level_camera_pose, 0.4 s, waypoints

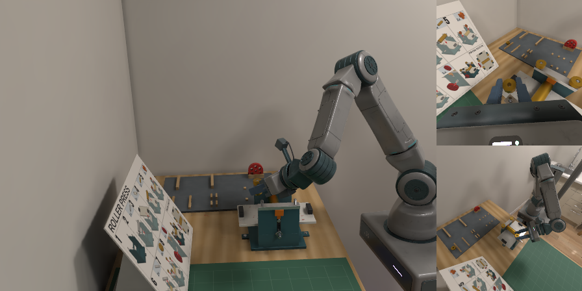R 87 564 1143, -61 53 59, 70 -1 72, 26. Base. Camera 753, -1 35 94, 100 4 0
R522641536439553559570499572026 B500500500

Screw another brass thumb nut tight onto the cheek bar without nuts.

R523642535440554559570500572015
